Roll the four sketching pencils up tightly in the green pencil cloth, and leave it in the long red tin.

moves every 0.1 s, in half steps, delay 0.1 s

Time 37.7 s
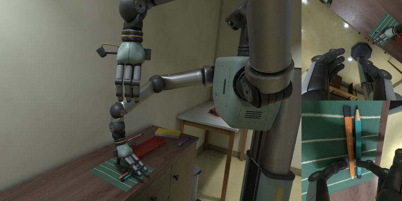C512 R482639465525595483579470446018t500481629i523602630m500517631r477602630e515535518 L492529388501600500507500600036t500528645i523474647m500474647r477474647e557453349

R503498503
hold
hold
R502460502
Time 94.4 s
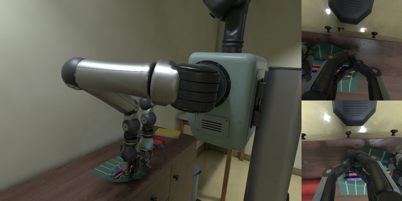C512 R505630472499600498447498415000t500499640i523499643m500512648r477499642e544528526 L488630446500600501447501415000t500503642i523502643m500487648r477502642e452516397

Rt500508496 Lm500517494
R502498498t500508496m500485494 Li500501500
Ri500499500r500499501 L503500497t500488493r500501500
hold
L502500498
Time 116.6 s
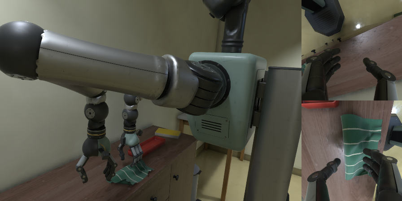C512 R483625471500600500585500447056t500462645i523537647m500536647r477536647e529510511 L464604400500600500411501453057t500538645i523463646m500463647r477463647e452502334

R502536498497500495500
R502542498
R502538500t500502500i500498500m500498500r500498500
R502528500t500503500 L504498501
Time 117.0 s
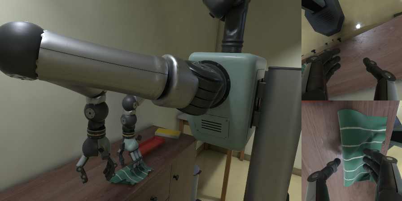C512 R483633471502600499585498447056t500462645i523536647m500536647r477536647e527517509 L464604400501600500411501453057t500538645i523463646m500463647r477463647e452502334

R500518502t500510499i500495499m500495499r500495499
R497508503t500502500i500498500m500498500r500497500
R497502505t500505500i500497500m500497500r500497500e493498494
Rt500513497i500492499m500492499r500492499
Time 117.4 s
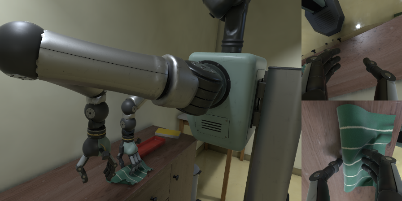C512 R482636471502600499585498447047t500467644i523533646m500533646r477532647e527518508 L464604400500600500411501453057t500538645i523463646m500463647r477463647e451502334

Rt500500501i500500501m500500501r500499500
Rt500496501i500501500m500501500
Rt500493502
Rm500501500
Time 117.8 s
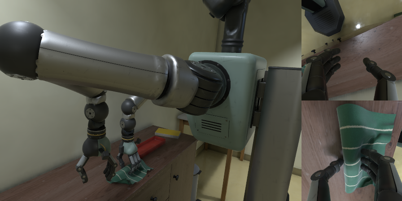C512 R482636472502600499585498447045t500468645i523532646m500531646r477531646e527518508 L464604400500600500411501453057t500538645i523463646m500463647r477463647e451502334

Rt500498500
hold
R502500500
R504504501
R504508499
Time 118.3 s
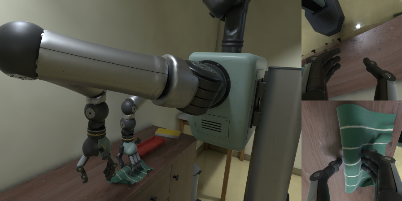C512 R482636472502600499585498447047t500466645i523532646m500532646r477531646e527518508 L464604400500600500411501453057t500538645i523463646m500463647r477463647e451502334

R504506501500500502500
R504506499t500502500i500499500m500498500r500499500
Rt500501500i500500501m500499500r500499500
Rt500505499i500498500m500498500r500498500
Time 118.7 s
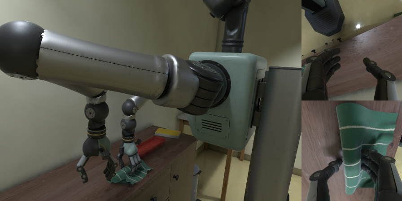C512 R482637472501600499585499447047t500467645i523532646m500531646r477531646e527518508 L464604400500600500411501453057t500538645i523463646m500463647r477463647e451502334

R502504500t500510498i500495499m500495499r500495499
Rt500516497i500492499m500492499r500492499
R504502501t500514497i500492499m500492499r500492499
Rt500512497i500492499m500492499r500493499
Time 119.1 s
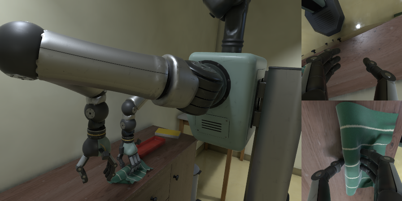C512 R482637471502600499585498447035t500475644i523528646m500528646r477527646e527518508 L464604400501600500411501453057t500538645i523463646m500463647r477463647e451502334

R502504502t500508498i500494499m500494499r500494499
Rt500505499i500495500m500495500
Rt500507499
Rt500508498i500494499m500494499r500494499
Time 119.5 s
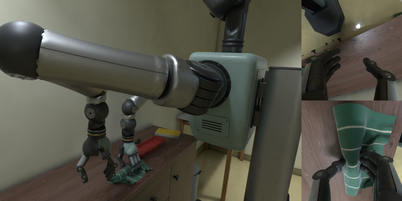C512 R482637471501600499585498447033t500475644i523527646m500526646r477526646e527518508 L464604400500600500411501453057t500538645i523463646m500463647r477463647e451502334

Rt500510497i500493499m500493499r500494499
Rt500511497r500493499
R504504501t500512497i500492499m500492499
Rt500513496r500492498
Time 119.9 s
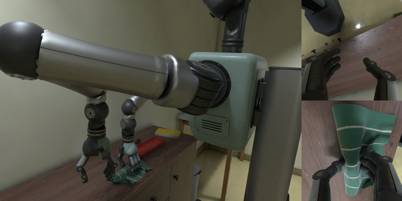C512 R482637472501600499585498447034t500475644i523527646m500526646r477526646e527518508 L464604400500600500411501453057t500538645i523463646m500463647r477463647e451502334

hold
Ri500492498m500492498
Rt500514496
hold
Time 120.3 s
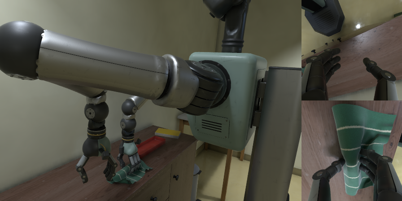C512 R482636472501600499585498447034t500474644i523526646m500526646r477525646e527518508 L464604400500600500411501453057t500538645i523463646m500463647r477463647e451502334

hold
Rr500492499
Rt500519494i500489498m500489498r500490498
R504506501502500500500t500520493r500489498
Ri500488497m500488497r500489497
hold
Rr500489497
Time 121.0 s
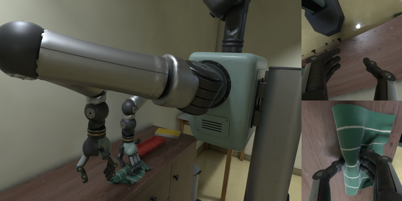C512 R482636471501600499585499447033t500474644i523526646m500525646r477525646e527518508 L464604400500600500411501453057t500538645i523463646m500463647r477463647e451502334

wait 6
Rt500522492i500488497m500488497r500488497
Rt500526489i500486496m500486496r500486496
Ri500485496m500485496
R504506501498500500500
R504508501r500486496
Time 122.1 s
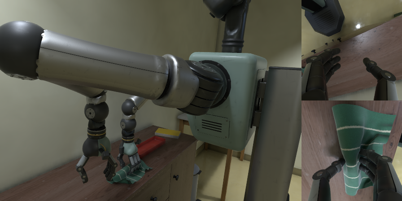C512 R482636471501600499585499447032t500475644i523526646m500525646r477524646e527518508 L464604400500600500411501453057t500538645i523463646m500463647r477463647e451502334

hold
hold
hold
hold
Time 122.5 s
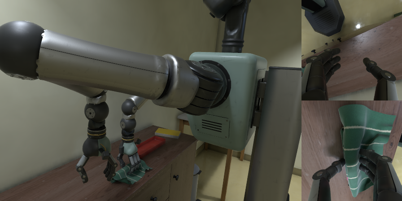C512 R482636472501600499585498447031t500476644i523526646m500525646r477524646e527518508 L464604400500600500411501453057t500538645i523463646m500463647r477463647e451502334

hold
hold
hold
hold
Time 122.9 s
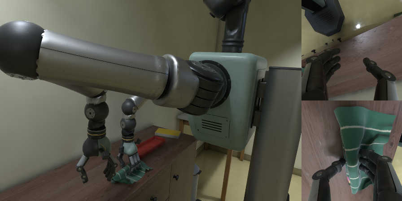C512 R482636472501600499585498447032t500475643i523525646m500525646r477525646e527518508 L464604400500600500411501453057t500538645i523463646m500463647r477463647e451502334

hold
R504510499500500498500
hold
hold
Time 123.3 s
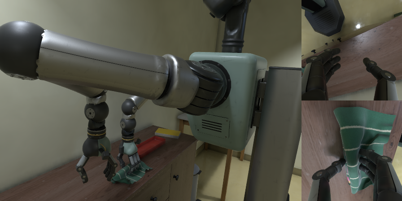C512 R482636472501600499585498447032t500476643i523525646m500525646r477525646e527518508 L464604400500600500411501453057t500538645i523463646m500463647r477463647e451502334

hold
hold
hold
hold
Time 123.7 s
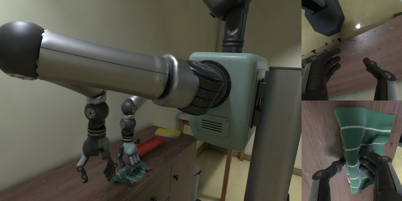C512 R482636472502600499585498447032t500476643i523525646m500525646r477525646e527518508 L464604400500600500411501453057t500538645i523463646m500463647r477463647e451502334

R506508499t500524491i500486496m500486496
Rt500515496i500492498m500491498r500492498
Rt500502500i500499500m500499500r500499500
R506508499t500495502i500502501m500502501r500503501
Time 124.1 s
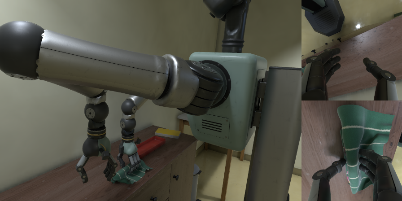C512 R482636472501600499585498447030t500476643i523525646m500525646r477524646e527518508 L464604400500600500411501453057t500538645i523463646m500463647r477463647e451502334

Rt500495501i500502500m500502500
Rt500496501m500502500r500502500
Rt500496501
hold
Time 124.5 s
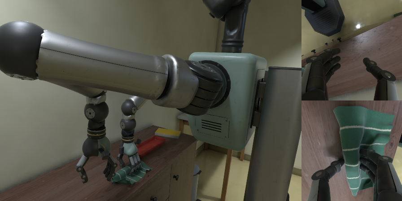C512 R482637472502600499585498447037t500473644i523527647m500527647r477527647e527519508 L464604400501600500411501453057t500538645i523463646m500463647r477463647e451502334

hold
Rt500496501m500499500
hold
hold
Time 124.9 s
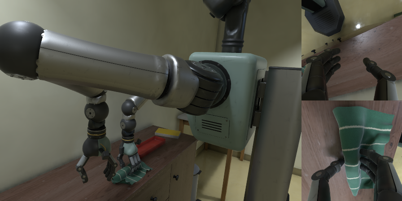C512 R482637471502600499585498447038t500472644i523528646m500528647r477528646e527519508 L464604400500600500411501453057t500538645i523463646m500463647r477463647e451502334

hold
Rt500496502
hold
Rt500495502
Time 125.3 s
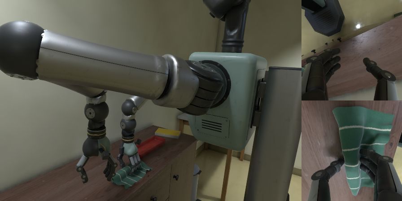C512 R483637471502600499585498447038t500472645i523528646m500527647r477528646e527518508 L464604400500600500411501453057t500538645i523463646m500463647r477463647e451502334

hold
R502504502t500495501
hold
hold
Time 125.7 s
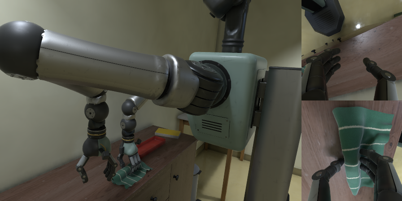C512 R483637471502600499585498447038t500472645i523528646m500527647r477528646e527518508 L464604400500600500411501453057t500538645i523463646m500463647r477463647e451502334

hold
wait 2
Rt500494501
hold
hold
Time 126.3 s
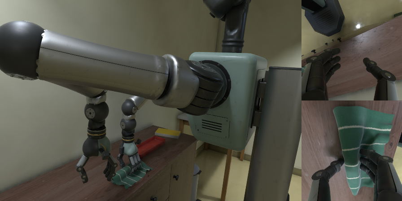C512 R482637471502600499585498447038t500472645i523528646m500527647r477528646e527518508 L464604400500600500411501453057t500538645i523463646m500463647r477463647e451502334

hold
Rt500498500i500499500m500499500r500499500
R502504502498500498500t500503500i500496500m500496500r500496500
Ri500499500m500498500r500499500
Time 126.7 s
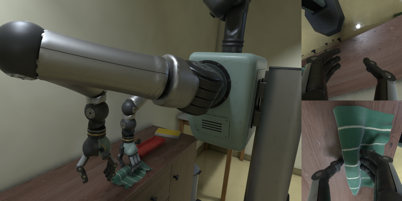C512 R482637471502600499585498447038t500472645i523527646m500527647r477527646e527518508 L464604400500600500411501453057t500538645i523463646m500463647r477463647e451502334

R502502500497500495500t500508498i500497499m500496499r500496499
R502502500495500493500t500513496i500494498m500493498r500493498
R504502501494500492500t500514496i500493498m500492498
R504500499494500490500
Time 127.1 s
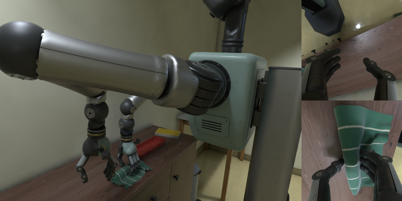C512 R482636472505600496585494447035t500473644i523526646m500526647r477526646e526519507 L464604400501600500411501453057t500538645i523463646m500463647r477463647e451502334

R504500499494500490500i500494499
R504502499494500490500
R502500500494500490500
R502500500496500491500
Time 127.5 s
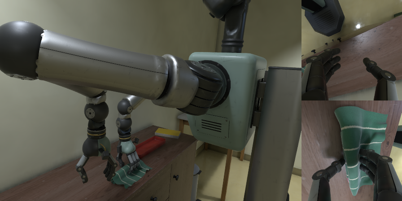C512 R482636472512599492584486447034t500474644i523526646m500526647r477526646e525520506 L464604400500600500411501453057t500538645i523463646m500463647r477463647e451502334

R502500500495500493500i500494499
R502500500495500493500
R502500502495500493500
R502502502495500495500
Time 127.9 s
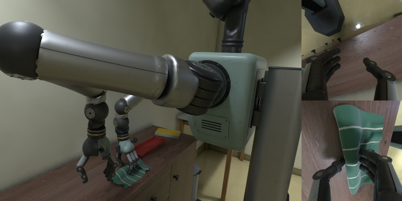C512 R481636472516598490583481448032t500475644i523526646m500526647r477525646e525520504 L464604400500600500411501453057t500538645i523463646m500463647r477463647e451502334

R504502501497500495500
R504502501
hold
hold
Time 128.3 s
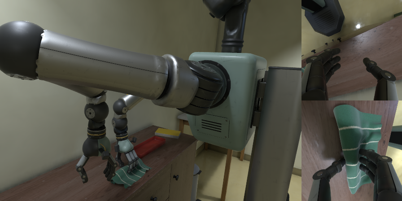C512 R481636472519598488583478448032t500476644i523526646m500526647r477525646e524521503 L464604400500600500411501453057t500538645i523463646m500463647r477463647e451502334

hold
hold
hold
hold
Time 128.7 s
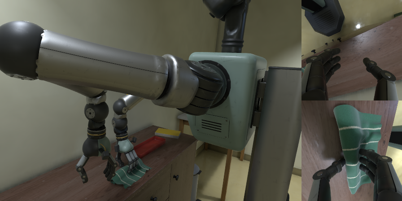C512 R481636472519598488583478448032t500476644i523526646m500526647r477525646e524521503 L464604400500600500411501453057t500538645i523463646m500463647r477463647e451502334

Rt500508498i500495499m500494498r500495499
Rt500506499i500496500m500495499r500496500
R504502501t500505499m500496499
Rt500503500i500497500r500498500
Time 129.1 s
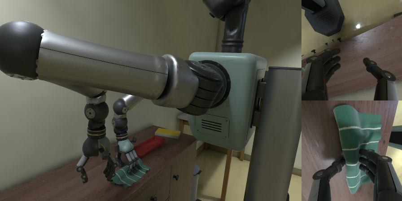C512 R481636472519598488583478448032t500476644i523526647m500526647r477525646e524521503 L464604400500600500411501453057t500538645i523463646m500463647r477463647e451502334

hold
Ri500497499
hold
Rm500497499
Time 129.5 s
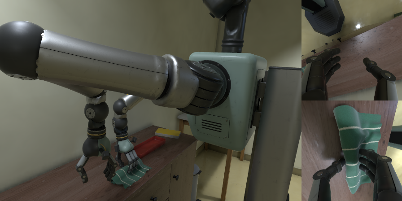C512 R481635472519598488583478448032t500476644i523526647m500526647r477526647e524521503 L464604400500600500411501453057t500538645i523463646m500463647r477463647e451502334

Rt500502500
Ri500498500
Rm500497500
hold
hold
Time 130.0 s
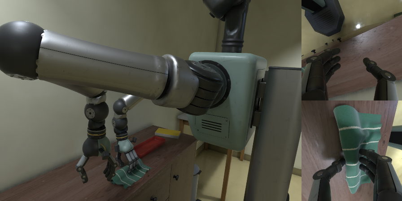C512 R481635472519598488583478448033t500476644i523526647m500526647r477526647e524521503 L464604400500600500411501453057t500538645i523463646m500463647r477463647e451502334

hold
hold
hold
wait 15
R502498500
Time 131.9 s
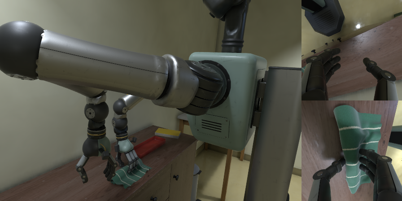C512 R481635472519598488583478448033t500476644i523526647m500526647r477526647e524521503 L464604400500600500411501453057t500538645i523463646m500463647r477463647e451502334

hold
hold
hold
hold
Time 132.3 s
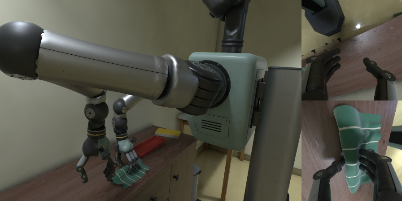C512 R481635472519597488583478448033t500475645i523526647m500526647r477526647e524521503 L464604400501600500411501453057t500538645i523463646m500463647r477463647e451502334

hold
hold
hold
R504502501503500505500
R506502499506500510500t500501500r500499500
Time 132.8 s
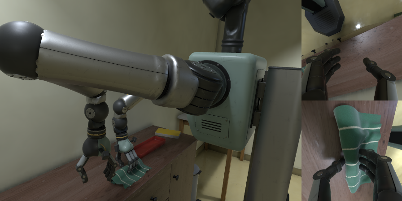C512 R481635472519598489583478448033t500475645i523526647m500526647r477526647e524521503 L464604400500600500411501453057t500538645i523463646m500463647r477463647e451502334

R508502500507500514500t500497500i500501500m500501500r500502500
R506500499509498516500i500500499r500501500
R507498497510500519500t500495501i500503500m500503500r500503500
R507496497510500519500i500502500r500502500
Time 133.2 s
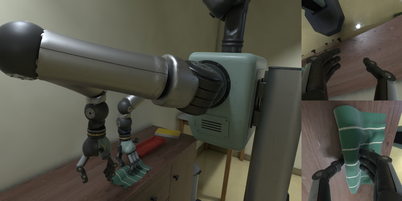C512 R482636472508600495585490448037t500472645i523527647m500527647r477527647e526519506 L464604400501600500411501453057t500538645i523463646m500463647r477463647e451502334

R505496497508500512500t500498500
hold
R502498500500500500500
Rt500502500i500498500m500497500r500498500
